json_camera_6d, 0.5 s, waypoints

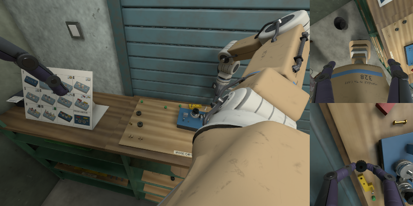R 339 8 732, 0 76 65, -51 56 -65, 20, tips 0 -19 145, 0 18 146. L -189 15 146, 0 76 64, 58 -52 62, 126, tips 0 75 146, 0 -74 147. Base. Head -54 40. Camera 544, 0 -76 -65
{"right": {"position": [0.339, 0.008, 0.732], "rotation": [0.858, 0.332, -0.393, -0.514, 0.560, -0.649], "gripper": 0.020, "thumb": [0.000, -0.019, 0.145], "index": [0.000, 0.018, 0.146]}, "left": {"position": [-0.189, 0.015, 0.146], "rotation": [-0.812, -0.375, 0.446, 0.583, -0.524, 0.621], "gripper": 0.126, "thumb": [0.000, 0.075, 0.146], "index": [0.000, -0.074, 0.147]}, "base": [0.000, 0.000, 0.000], "head": [-0.948, 0.700]}

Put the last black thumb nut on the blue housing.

{"right": {"position": [0.319, 0.009, 0.692], "rotation": [0.944, -0.215, 0.252, 0.331, 0.611, -0.719], "gripper": 0.006, "thumb": [0.000, -0.007, 0.141], "index": [0.000, -0.001, 0.139]}, "left": {"position": [-0.189, 0.015, 0.146], "rotation": [-0.812, -0.375, 0.446, 0.583, -0.526, 0.620], "gripper": 0.126, "thumb": [0.000, 0.075, 0.146], "index": [0.000, -0.074, 0.147]}, "base": [0.000, 0.000, 0.000], "head": [-0.947, 0.700]}
